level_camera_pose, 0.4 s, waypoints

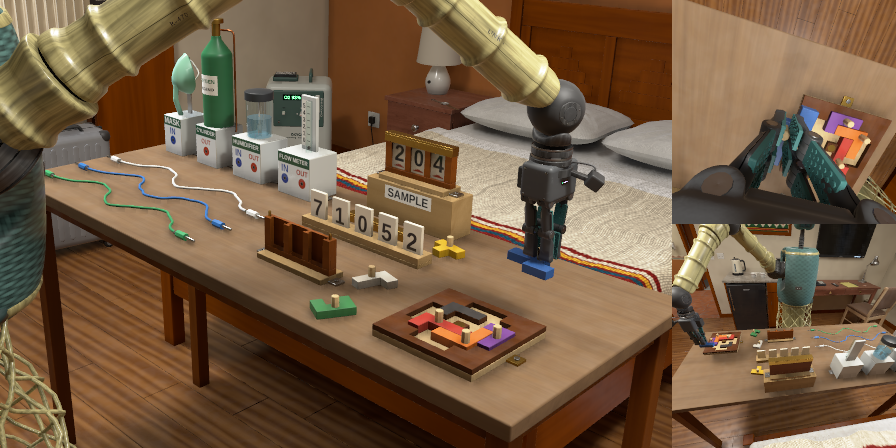R 344 525 1291, 1 100 1, -72 1 -69, 8. Camera 665, 1 36 93, 100 -1 0
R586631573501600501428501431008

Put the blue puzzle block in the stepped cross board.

R570641568500600501432501427000
